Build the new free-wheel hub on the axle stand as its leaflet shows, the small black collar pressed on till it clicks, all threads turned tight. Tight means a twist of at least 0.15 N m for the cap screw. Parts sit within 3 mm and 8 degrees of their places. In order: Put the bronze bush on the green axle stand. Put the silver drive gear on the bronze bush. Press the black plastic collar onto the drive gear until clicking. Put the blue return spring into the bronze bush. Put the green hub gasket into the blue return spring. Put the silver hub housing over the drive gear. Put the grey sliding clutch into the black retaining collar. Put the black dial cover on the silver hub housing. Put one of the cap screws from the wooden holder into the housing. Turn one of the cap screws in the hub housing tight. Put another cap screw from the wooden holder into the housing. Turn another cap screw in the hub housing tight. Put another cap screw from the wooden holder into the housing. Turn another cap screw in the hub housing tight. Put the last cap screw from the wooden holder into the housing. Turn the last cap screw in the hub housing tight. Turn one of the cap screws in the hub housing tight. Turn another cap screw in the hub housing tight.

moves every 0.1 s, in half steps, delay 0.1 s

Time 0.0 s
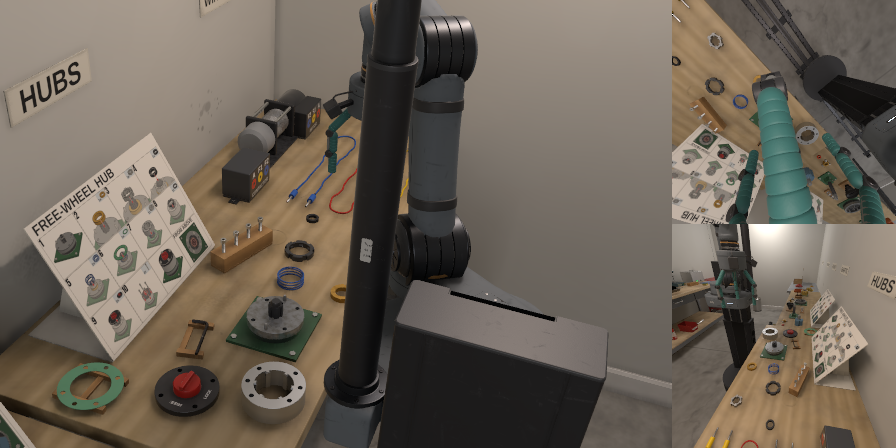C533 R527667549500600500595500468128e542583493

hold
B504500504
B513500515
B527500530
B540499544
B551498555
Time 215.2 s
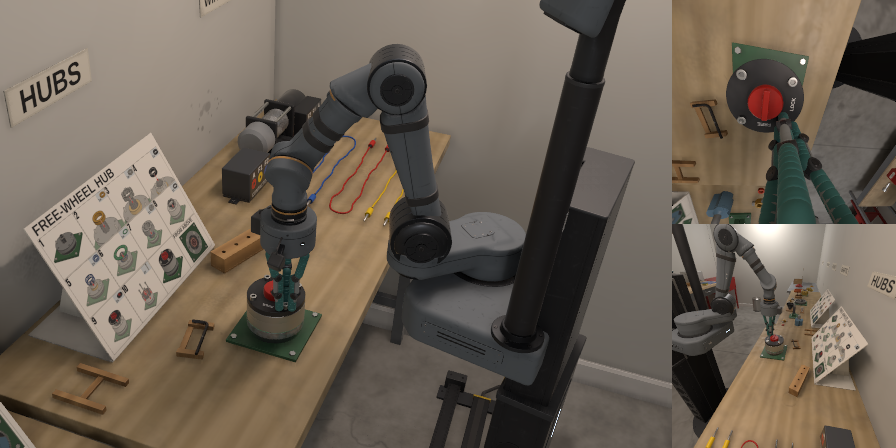C533 R492723525500600500590500544012e532606523

R499500497499612502500
R499500497500612500500
R499500497500612500500
R499500497500612500500
R499500497500610500500
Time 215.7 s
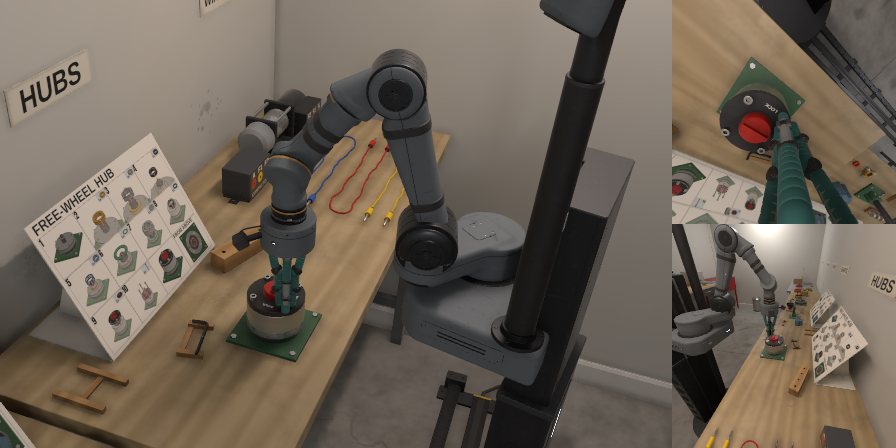C533 R492723525500600500584500445012e533607520

R499500497500612500500
R499500497500606500500
R499500497500582500500
R499500497500554500500
R499500497500526500500
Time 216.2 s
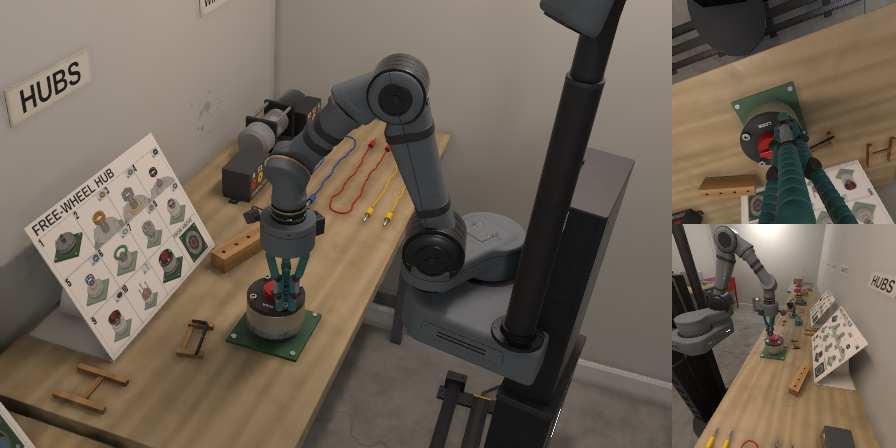C533 R492723525500600500499500400012e533608518

hold
hold
R499500497500498500510
R499500497500498500505
hold
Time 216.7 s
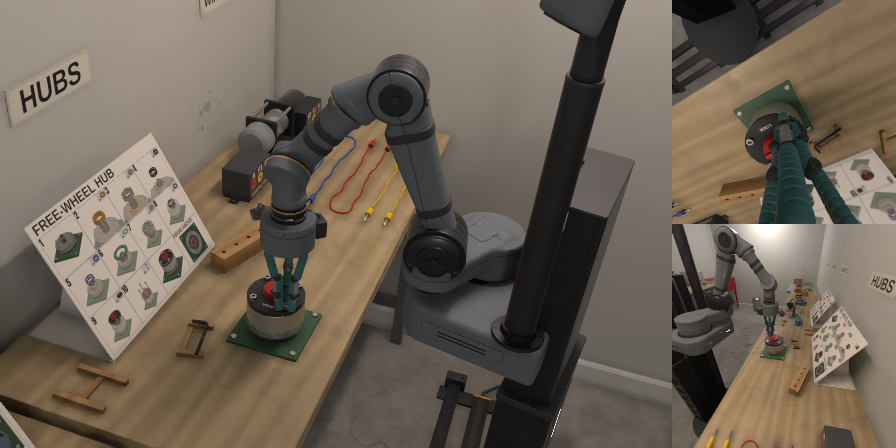C533 R492723525500600500492500400013e533608518

hold
R501496503500498500500
R501484503500484500500
R500474500500464500500
R500480500500432500500
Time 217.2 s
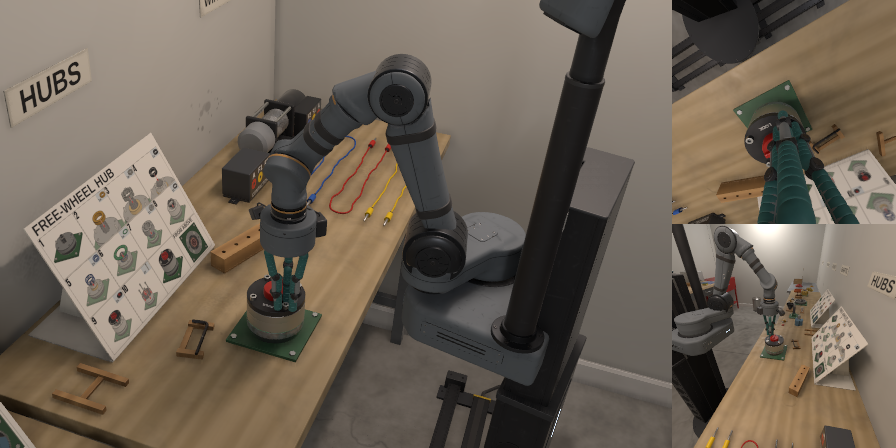C533 R492722525500600500497500400017e534608518

R500492500500404500500
R500500500500390500500
R500500500500388500500
R502500501500388500500
R500500500500388500500
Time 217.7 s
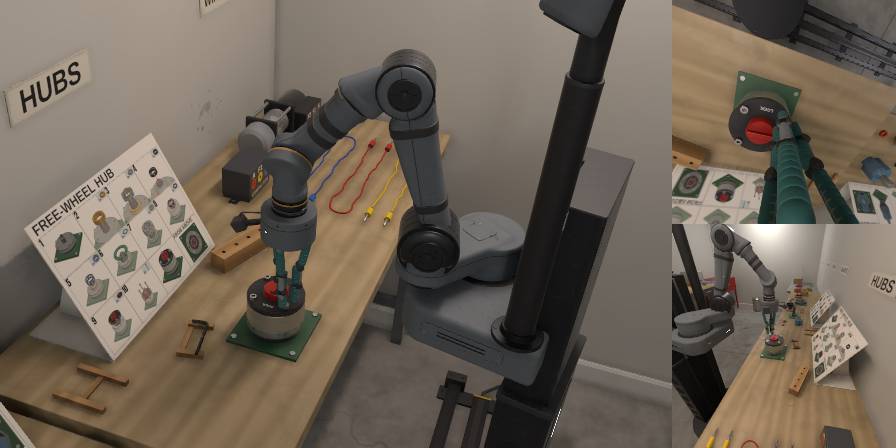C533 R492719525500600500580500440017e536606520

R500500500498388499500
R498500499499388497500
R500500500500388500500e496498507
R500500500500390500500
R500500500500388500500
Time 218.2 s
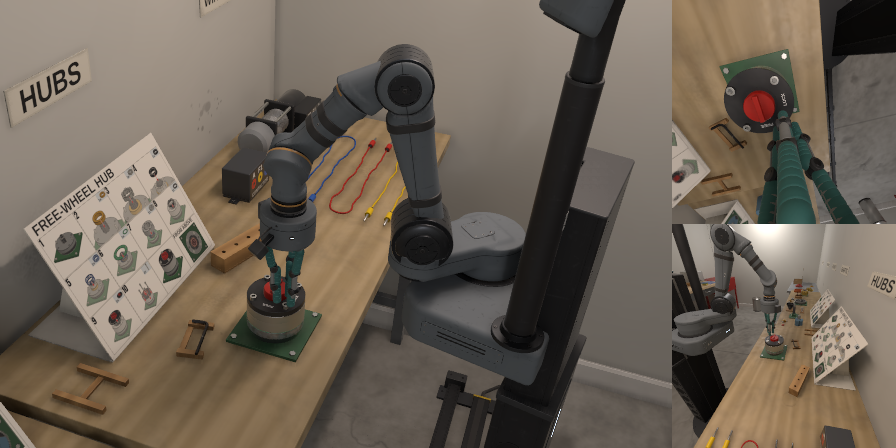C533 R492719525500600500596500529017e536606523

R499502502500388500500
R499500502498390499500
R500500500498390499500
R501500498500388500500
R500500500500388500500
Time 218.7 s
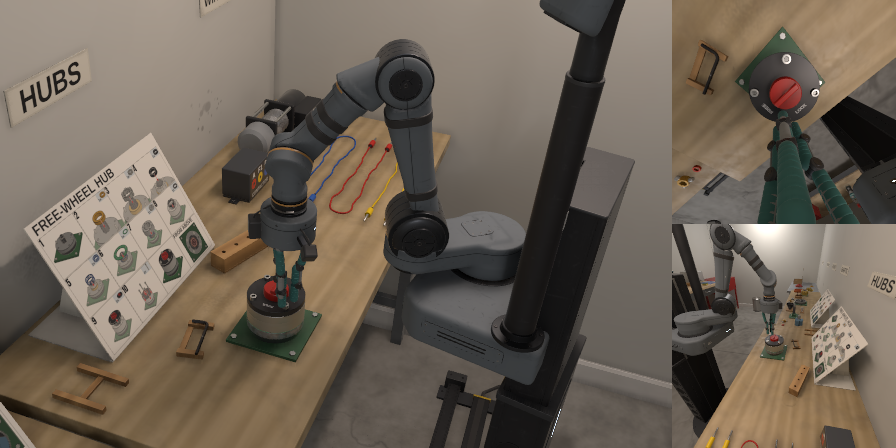C533 R492719525500600500524500597017e535605527

R500500500501388498500
R500500500501388498500
R500500500498388499500
R500500500498388499500
R500500500500388500500
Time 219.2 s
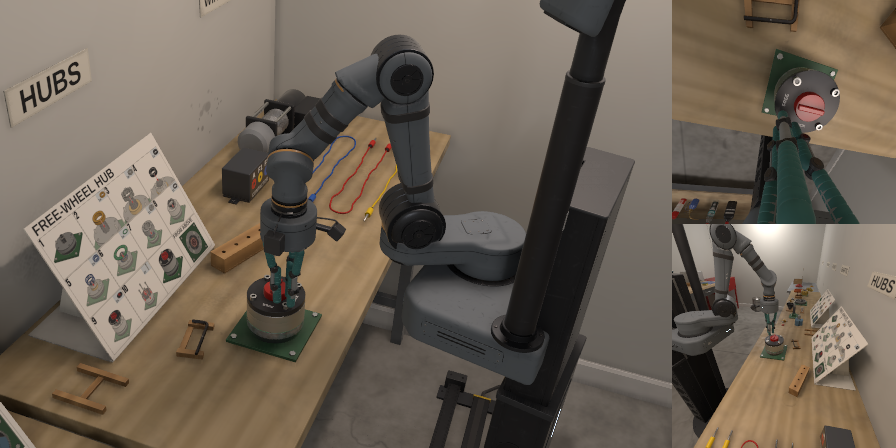C533 R492719525500600501428500570017e534605532

R500500500500390500500
R500500500498388499500
R499500502498388499500
R499500502500388500500
R500502500500394500500
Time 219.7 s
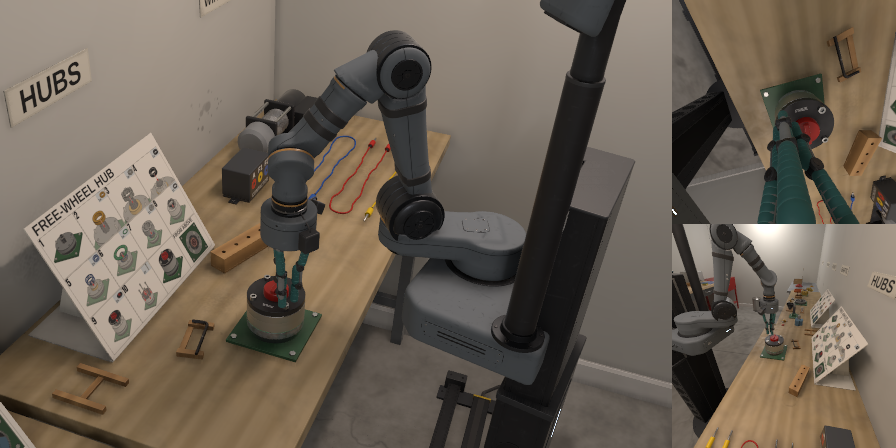C533 R492719525500600500404500473017e534605537

R501514498500418500500
R500526500500448500500
R500520500500474500500
R500506500500496500490
R500500500500516500500
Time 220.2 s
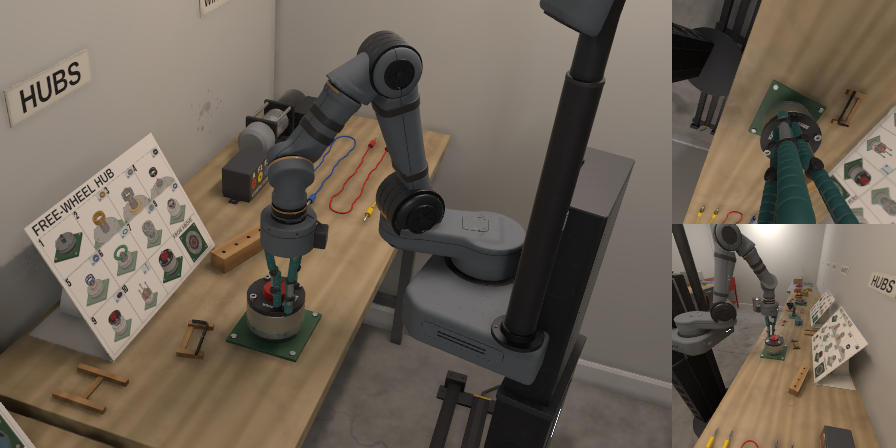C533 R492723525500600500439500421017e530606539

R500500500500538500500e503500488
R500500500500570500500
R500500500500596500500
R500500500500608500500
R500500500500612500500
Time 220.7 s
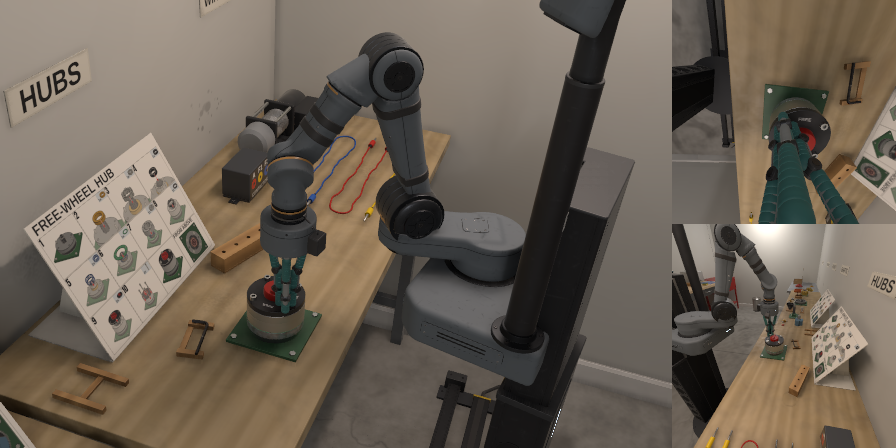C533 R492723525500600500409500458012e531606536

R500500500500612500500
R500500500500612500500
R500500500500612500500
R500500500500612500500
R500500500500612500500
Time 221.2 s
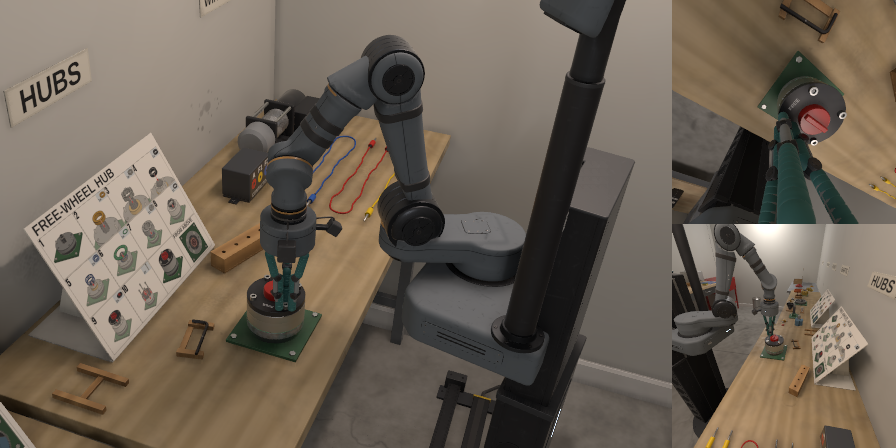C533 R492723525500600500418500557012e531606533

R500500500502612501500
R500500500502612501500
R500500500499612502500
R500500500499610502500
R500500500500610500500
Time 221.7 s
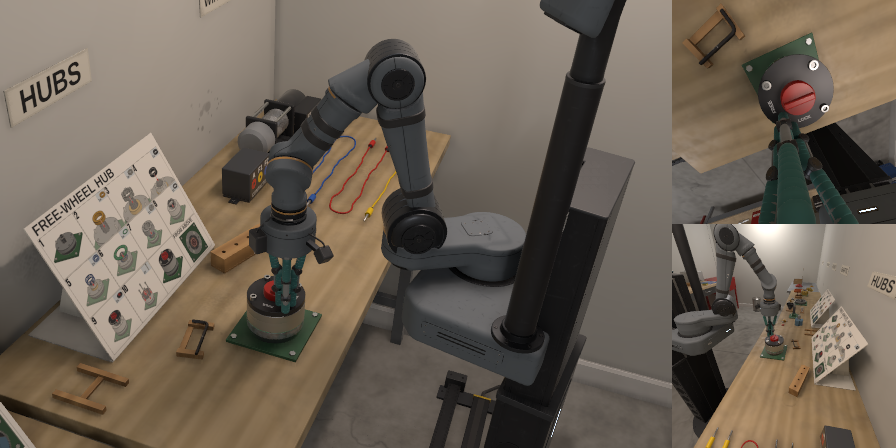C533 R492723525500600500508500600012e532606528

R500500500500612500500
R500500500500612500500
R500500500500612500500
R500500500500612500500
R500500500500612500500
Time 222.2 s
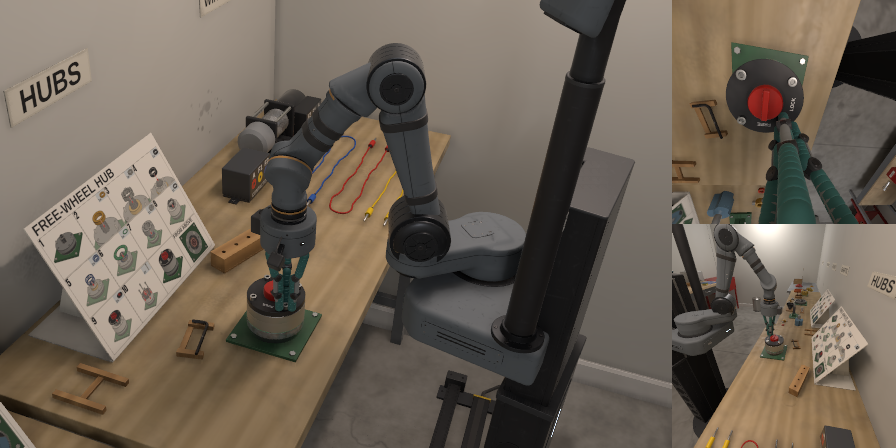C533 R492723525500600500590500544012e532606524

R500500500500612500500
R500500500500612500500
R500500500502612501500
R500500500502612501500
R500500500500612500500
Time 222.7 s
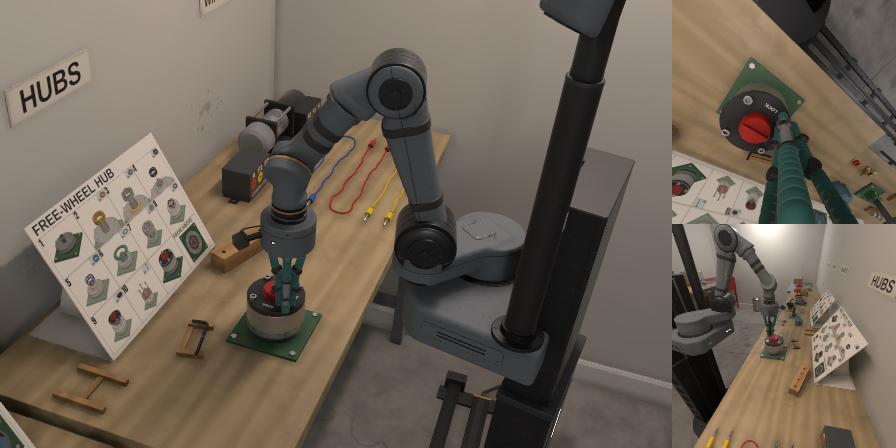C533 R492723525500600500583500445012e533607521

R500500500500612500500
R500500500500606500500
R500500500500582500500
R500500500500552500500
R500500500500526500500
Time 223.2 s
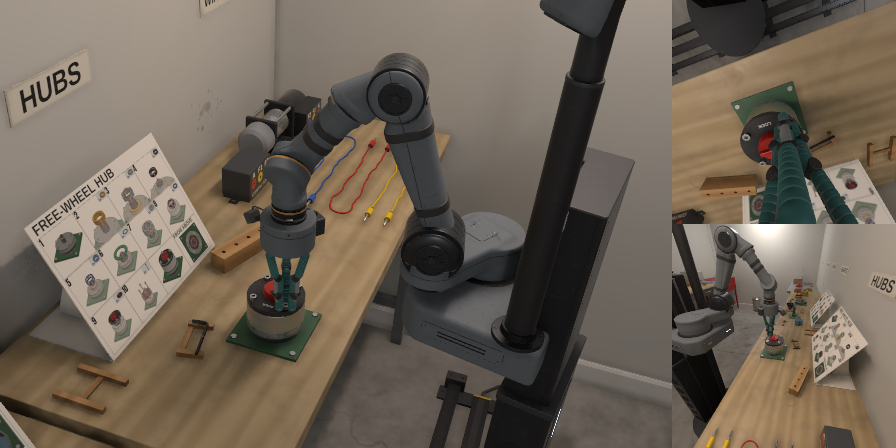C533 R492723525500600500503500400012e533608518

hold
hold
R501500498500500500510
R501500498500500500505
hold
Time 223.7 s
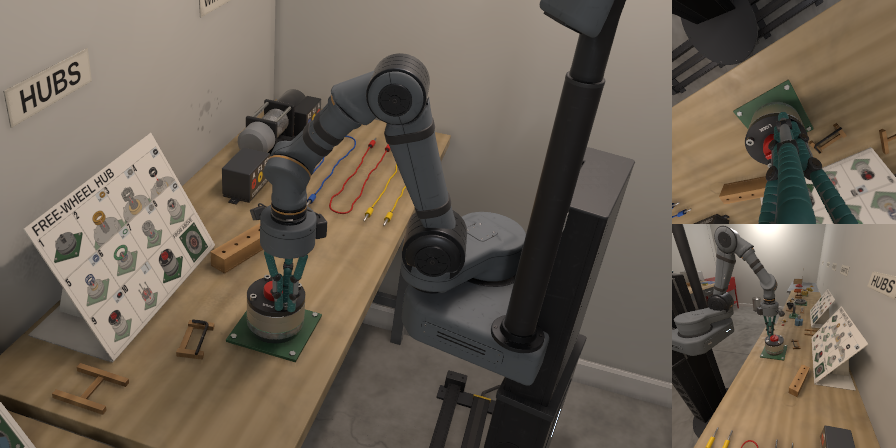C533 R492723525500600500491500400015e533608518

hold
R499496502500496500500
R499482502500482500500
R500470500500464500500
R500478500500432500500
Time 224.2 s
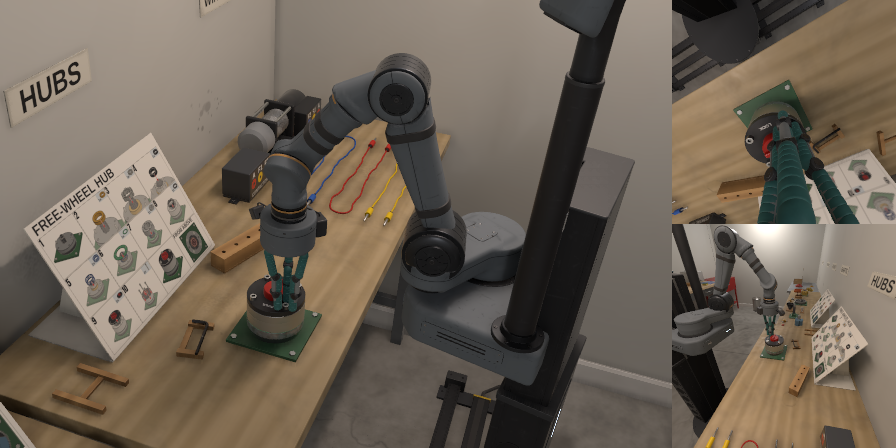C533 R492721525500600500501500400017e536607518

R500492500500404500500
R500500500500390500500
R500502500500388500500
R500500500500388500500e497500505
R500500500500388500500
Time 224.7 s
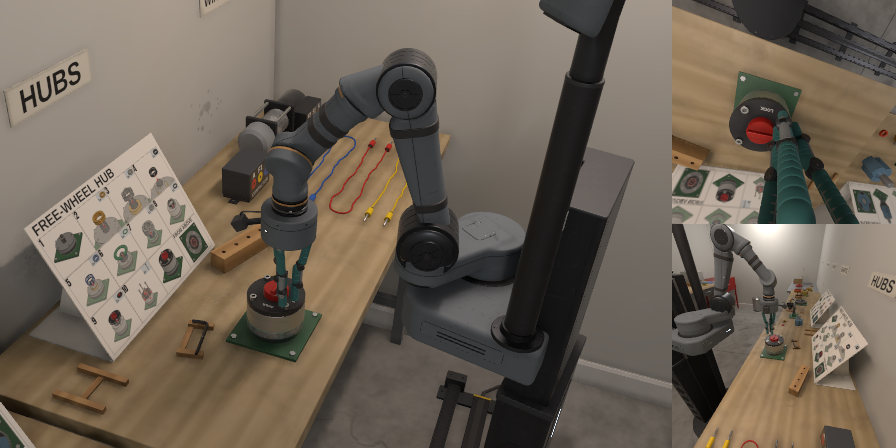C533 R492719525500600500573500432017e536606520

R500500500500388500500
R500500500501388498500
R499500502499388497500
R500500500498388499500
R500500500498388499500
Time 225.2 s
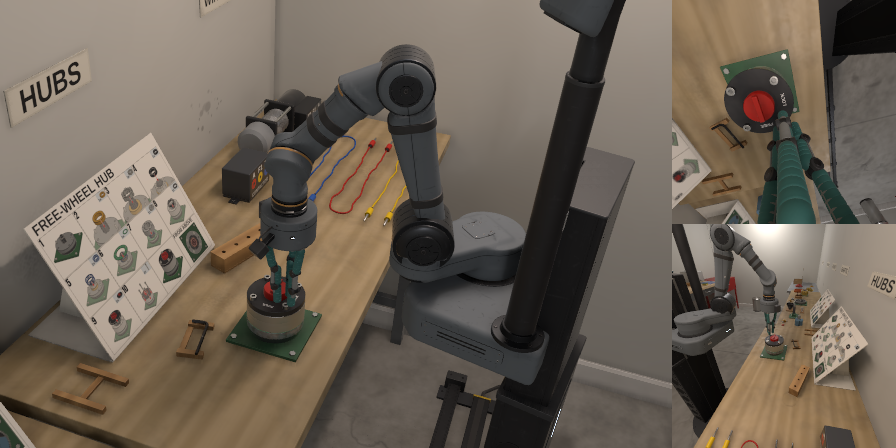C533 R492719525500600501596500528017e536606522

R500500500500390500500
R500500500500388500500
R500500500498388499500
R500500500498388499500
R500500500500388500500
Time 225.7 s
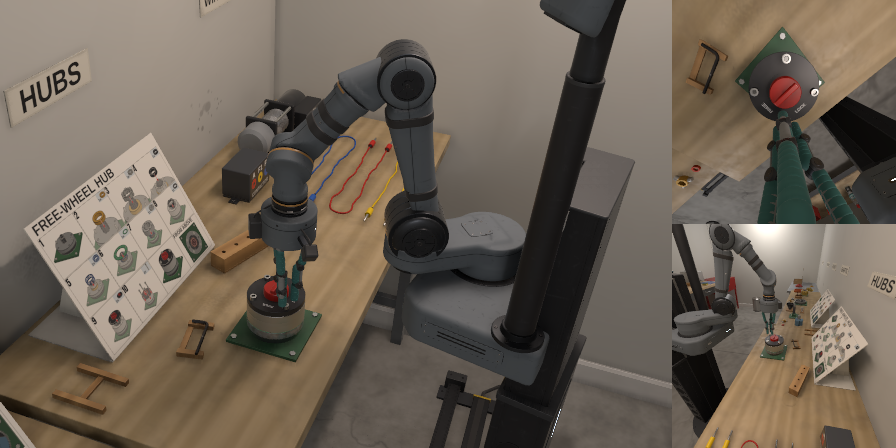C533 R492719525500600500524500597017e536605527

R500500500500388500500
R500500500500390500500
R500500500498390499500
R500500500499388497500
R500500500501388498500
